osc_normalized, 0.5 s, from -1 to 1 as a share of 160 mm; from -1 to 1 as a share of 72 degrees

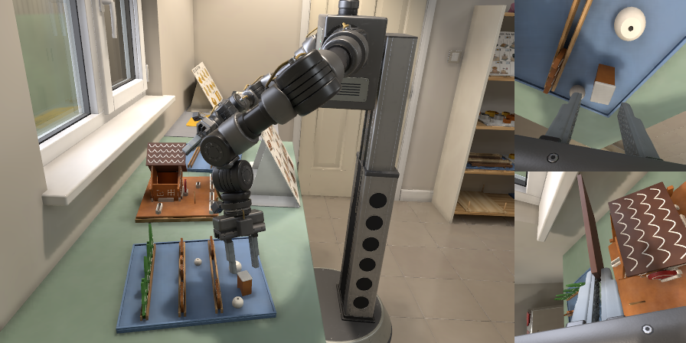R 552 160 183, 56 68 -48, 12 -64 -76, 5. L 301 637 83, -18 29 -94, -86 -51 0, 45. Base. Camera 225 1402 636, 6 -92 -38, -100 -8 3

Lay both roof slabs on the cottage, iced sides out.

[0.009, 0.145, -0.181, 0.000, 0.000, 0.000, 1.00, 0.000, 0.000, 0.000, 0.000, 0.000, 0.000, 0.18, 0.000, 0.000, 0.000]
